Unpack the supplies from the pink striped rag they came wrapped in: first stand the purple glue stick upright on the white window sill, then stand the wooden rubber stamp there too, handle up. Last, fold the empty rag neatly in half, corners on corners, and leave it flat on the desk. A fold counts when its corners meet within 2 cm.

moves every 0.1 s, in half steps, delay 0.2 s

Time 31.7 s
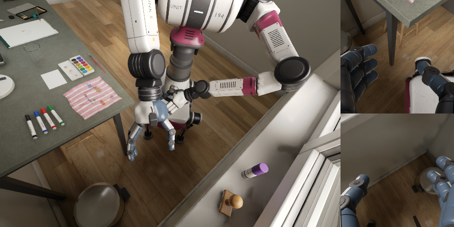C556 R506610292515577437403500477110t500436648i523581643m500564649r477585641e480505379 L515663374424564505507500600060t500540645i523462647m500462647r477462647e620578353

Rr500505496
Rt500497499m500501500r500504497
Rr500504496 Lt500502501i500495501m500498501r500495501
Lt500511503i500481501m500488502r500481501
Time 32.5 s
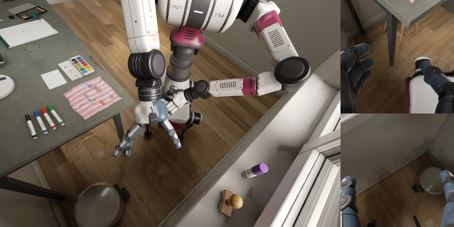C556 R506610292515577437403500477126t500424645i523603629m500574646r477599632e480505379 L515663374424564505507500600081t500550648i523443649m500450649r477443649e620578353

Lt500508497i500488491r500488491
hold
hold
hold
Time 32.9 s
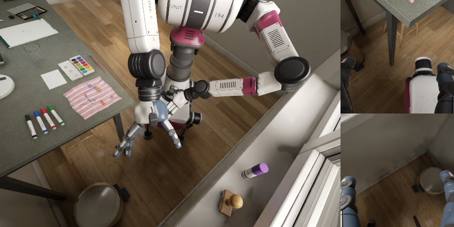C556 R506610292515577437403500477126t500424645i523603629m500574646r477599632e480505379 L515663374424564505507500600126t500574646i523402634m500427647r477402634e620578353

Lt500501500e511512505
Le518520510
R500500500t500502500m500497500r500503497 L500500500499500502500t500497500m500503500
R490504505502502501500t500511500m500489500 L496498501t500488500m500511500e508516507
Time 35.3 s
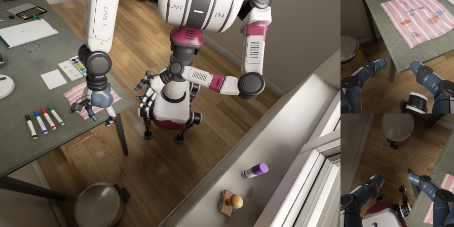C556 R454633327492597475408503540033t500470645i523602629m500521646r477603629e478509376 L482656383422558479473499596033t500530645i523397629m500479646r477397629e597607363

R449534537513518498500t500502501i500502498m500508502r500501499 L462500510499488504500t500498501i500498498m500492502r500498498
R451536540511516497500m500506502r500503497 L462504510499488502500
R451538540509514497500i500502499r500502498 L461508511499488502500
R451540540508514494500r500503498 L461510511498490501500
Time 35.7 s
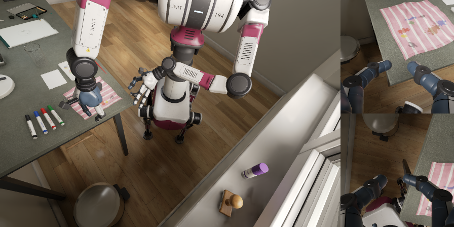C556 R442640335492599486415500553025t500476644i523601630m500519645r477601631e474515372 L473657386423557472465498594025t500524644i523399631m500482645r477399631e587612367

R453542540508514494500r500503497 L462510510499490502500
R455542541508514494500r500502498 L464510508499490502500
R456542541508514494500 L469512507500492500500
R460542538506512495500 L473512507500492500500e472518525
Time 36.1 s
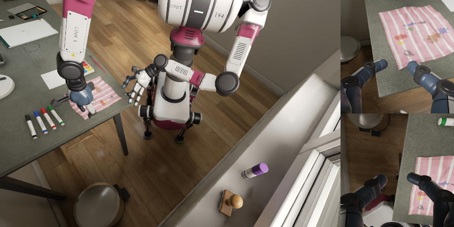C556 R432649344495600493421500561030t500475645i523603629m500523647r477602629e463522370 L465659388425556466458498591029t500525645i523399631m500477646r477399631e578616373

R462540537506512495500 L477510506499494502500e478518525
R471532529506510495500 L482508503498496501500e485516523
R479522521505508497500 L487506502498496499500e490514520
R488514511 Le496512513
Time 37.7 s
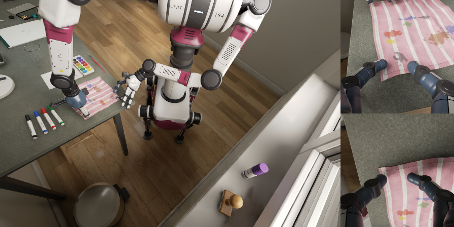C556 R420672357500600500429500570030t500475645i523603629m500523647r477603629e446539368 L454673390427556460452499588030t500525645i523399631m500477646r477399631e571626388

hold
hold
hold
R500502500 L500504500
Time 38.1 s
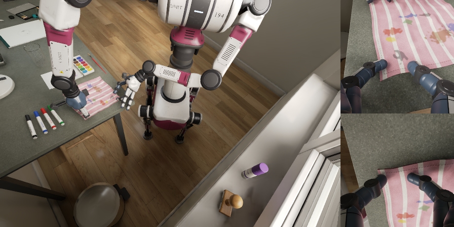C556 R420672356500600500429500570030t500475645i523603629m500523647r477603629e446540368 L454674390427556460452499588030t500525645i523399631m500477646r477399631e571627388

R500504500 L500506500
hold
L500506500500500500500
hold
hold
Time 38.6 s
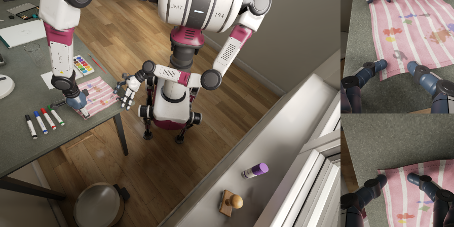C556 R420673356500600500429500570030t500475645i523603629m500523647r477603629e446540368 L454674390427555460452499588029t500524645i523399631m500477646r477399631e571627389

R500504500t500505500m500495500 Lt500496500i500498498m500504500r500498498
L501506498502500499500
Rm500495500 Lt500495500m500504500
Rt500505500m500495500 Lt500495500m500504500
Rm500495500 Lt500495500m500504500
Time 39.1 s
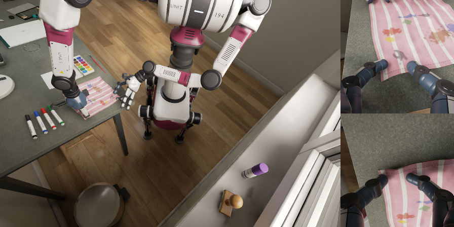C556 R420673356500600500429500570025t500478645i523603629m500520646r477603629e446540368 L454674390426555461452498588026t500523645i523399631m500479646r477399631e571627389

Rt500504500m500495500 Lt500495500m500504500
Rt500504500m500495500 L501506498t500495500m500504500
Rt500504500m500496500 L501504498t500494499m500504500
R499502502t500504500m500496500 Lt500494499m500504500
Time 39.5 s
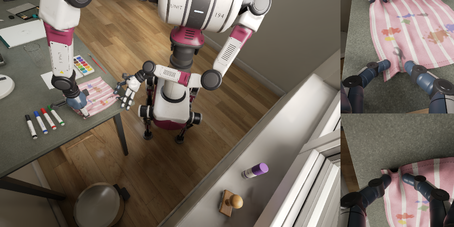C556 R420673356500600500429500570015t500482645i523603629m500514646r477603629e446540368 L454674390426555461452497588019t500520645i523400631m500483646r477400631e571627388

Rt500504500m500496500 Lt500494499m500504500
R500500500m500496500 L501502496t500494500m500504500
Rt500504500m500496500 Lm500505500
Rm500495500 Lt500495500m500505500
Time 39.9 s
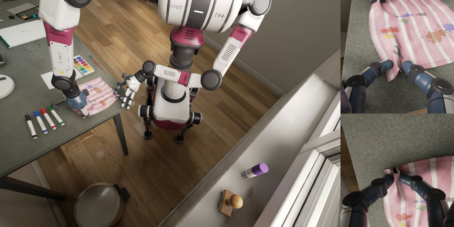C556 R420673357500600500429500570006t500487644i523603629m500510646r477603629e446540368 L454674390426556461452497588011t500516645i523400631m500487646r477400631e571627388

Rt500504500m500495500 Lt500494500m500505500
Rm500495500 Lt500494499m500505500
R500500500t500505500m500494499 L501502498t500494499m500505500
R498492499t500501500m500497499 L500494500t500493499m500506499
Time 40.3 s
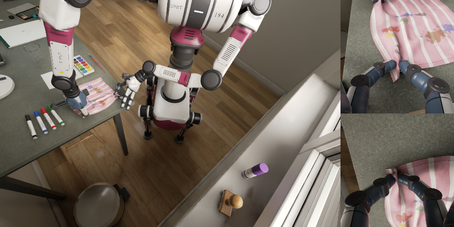C556 R420672357500600500429500570000t500489645i523603629m500507647r477603629e446540368 L454674390427556461452498588001t500511646i523400631m500492647r477400631e571627388

R498482501t500510496i500498501m500483492r500497503 L500484500t500497499m500505499
R499476502t500519490i500496504m500471483r500494505 L498474501t500489495i500499499m500515493r500499499
R500474500t500525486i500494505m500463475r500494505 L498472501t500483492i500503502m500525487r500503502
R499474502i500494505r500494505 L498472501t500480490i500506505m500529483r500506505
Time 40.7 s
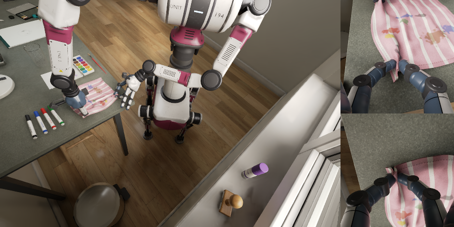C556 R420671357500600500429500570000t500489646i523602630m500506648r477603629e446538368 L454672390427556461452498588000t500510646i523400631m500492648r477400631e571626388

R499474502i500494505r500494505 L499474502t500479489i500507505m500530482r500506505
R499476502i500494505r500494505 L499476502i500505503r500505503
R498478499i500493505r500493505 L500480500i500503502m500531482r500504503
Ri500495503 L498488499t500478488i500501500m500531481r500503502
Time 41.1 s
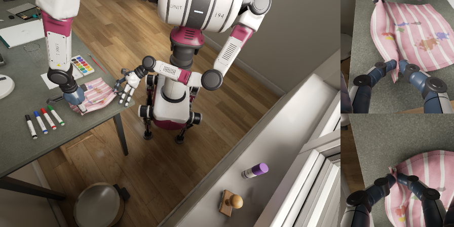C556 R420665357500600500429500570000t500489646i523595635m500506648r477596635e448533369 L454666391427556461452498588000t500510646i523407637m500493648r477406636e571624385

R500496500i500497502 Lm500532481r500505503
R500500500i500497502r500498501 L500500500t500477488m500532480r500503502
Ri500496503r500498501 Lm500533479r500503502
Ri500497502r500498501 Lt500477487r500503501
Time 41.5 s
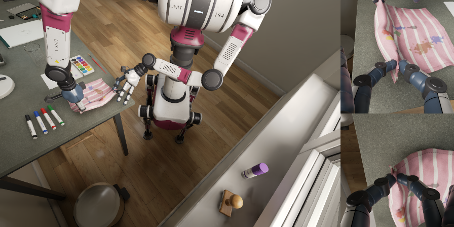C556 R420662357500600500429500570000t500489646i523589640m500506648r477589640e449531370 L454663390427556461452498588000t500510646i523415643m500493648r477412641e570623384

Ri500500499r500497502 Lt500476487m500534479r500501501
Ri500502498r500496502 Lm500534478r500501500
Lt500475486m500535477r500502501
Rr500499501 Lr500498499
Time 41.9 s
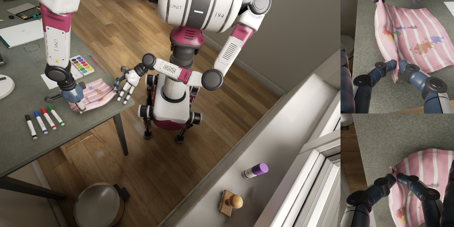C556 R420662357500600500429500570000t500489646i523585643m500506648r477586641e449531370 L454663390427556461452498588000t500510646i523416643m500493648r477415642e570623384

Rr500498501 Lm500536476
Rr500499500 Lt500474485
Rr500502499
Rr500500499
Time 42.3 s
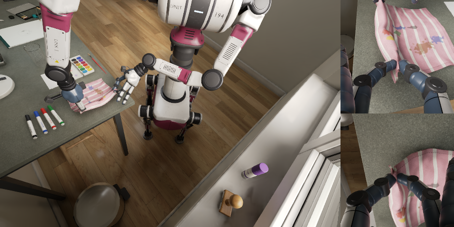C556 R420662357500600500429500570000t500489646i523584643m500506648r477584643e449531370 L454663390427556461452498588000t500510646i523416643m500493648r477415643e570623384

R500498500r500499500 L500498500
R494486498500506500500r500500499 L502486492500506500500
R488472499500512500500r500497501 L505470485498514499500e517482470
R484458499500518500500r500496502 L505456474498520499500
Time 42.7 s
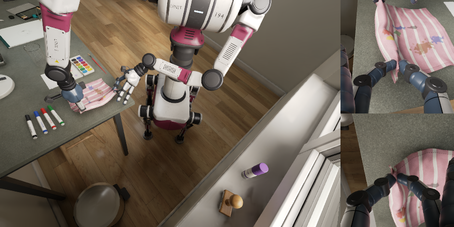C556 R419661357500600500430500572000t500489646i523584643m500506648r477582643e450530370 L454662390426556462453498588000t500510646i523416643m500493648r477413641e571623383

R483448501500524500500r500495502 L507446471500524500500
R481442501502526501500 L508442467500526500500i500495497
R482442503502524501500 L508442467498528499500
R484442504500524500500 L506442464498528499500
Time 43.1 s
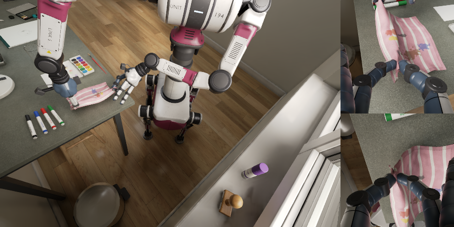C556 R416652357500600500441500581000t500489646i523584643m500506648r477578645e453526371 L455653385422556472466499594000t500510646i523416643m500493647r477413641e574616375

R484444504500526500500 L506442466500528500500
R486444506500526500500 L508442467500526500500
R488444507500524500500 L507444469500526500500e515406456
R491450508502522501500 L506450473498524499500e510408465
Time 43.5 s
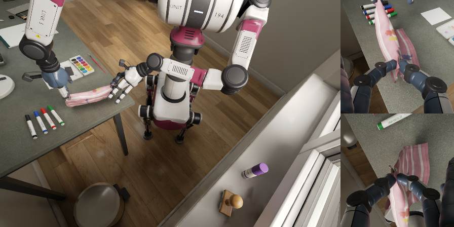C556 R413639358500600500457500590000t500489646i523584643m500506648r477577645e459519372 L456640378418556488486500599000t500510646i523411640m500493647r477412641e579600362

R493456508502518501500 L505454476498520499500e505414474
R493464508500516500500 L504462480
R495470509500514500500 L502468486
R497472510500512500500 L500472492
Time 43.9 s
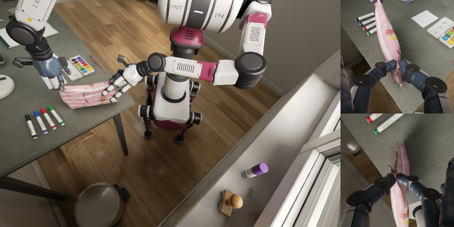C556 R411629360499600500471500596000t500490646i523584643m500506648r477577645e464514374 L458630373417556500501501600000t500510646i523411640m500494647r477412641e581580354

R497474510500510500500 L502476492
R498484506500506500500 L502486494500502500500
R499496502 L501494498
hold
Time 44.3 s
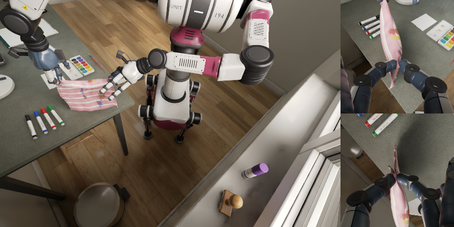C556 R410623362499600500480500598000t500490645i523584643m500506648r477577645e467510376 L458624371417556501502501600000t500510646i523411640m500494647r477412641e581572353

L500500500
hold
hold
hold
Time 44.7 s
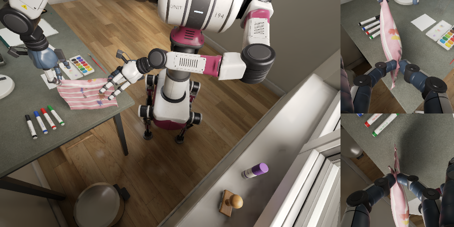C556 R410623362499600500480500598000t500490645i523584643m500506648r477577645e467510376 L458624371417556501502501600000t500510646i523411640m500494647r477412641e581571352

hold
hold
hold
R496510513 L496508513
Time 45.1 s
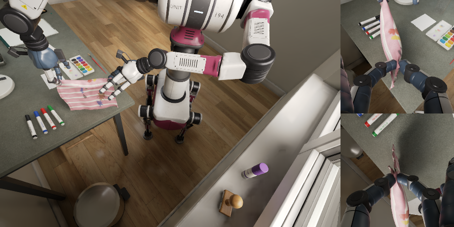C556 R410623362499600500480500598000t500490645i523584643m500506648r477577645e467510376 L458624371417556501502501600000t500510646i523411640m500494647r477412641e581572352

R493518529 L493518529
R493524538 L491524537
R493526538 L492528539
R492532541 L492534541
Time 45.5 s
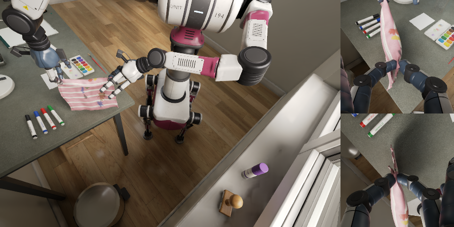C556 R409626367500600500480500598000t500490645i523584643m500506648r477577645e463510377 L457627376417556501502501600000t500510646i523411640m500494647r477412641e580577354

R489538543 L491538543
R488544547 L490544547
R490548547 L490550549e486566527
R490552549 L490552547
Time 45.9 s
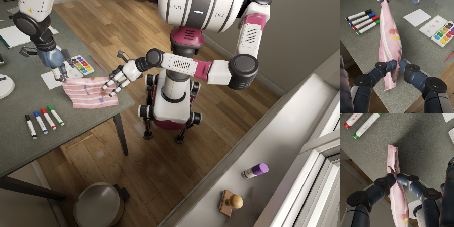C556 R407634376500600500480500598000t500490645i523584643m500506648r477577645e454511379 L455635385417556501502501600000t500510646i523411640m500494647r477412641e577587357

R490552549 L490554547
R489552551 L489554551
R490552549 L490554549
R491550545 L491550545
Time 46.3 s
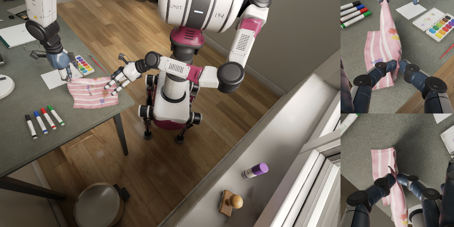C556 R405644385500600500480500598000t500490645i523584643m500506648r477577645e443514383 L453645394417556502502501600000t500510646i523411640m500494647r477412641e574597362

R493546539 L492546541
R494536527 L495536530
R495524515 L498526514
R502514494 L502516494
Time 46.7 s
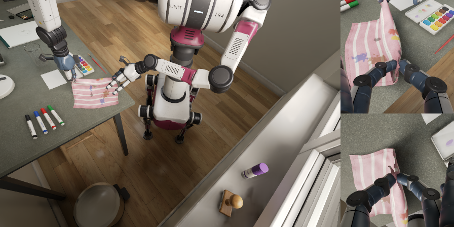C556 R404655395500600500480500598000t500490645i523584643m500506648r477577645e427519392 L451656404417556501502501600000t500510646i523411640m500494647r477412641e571608369

R505508476 L505506476e511502497
R506504464 L509504463e515494490
R509506461 L510506459
R510512459 L509512457
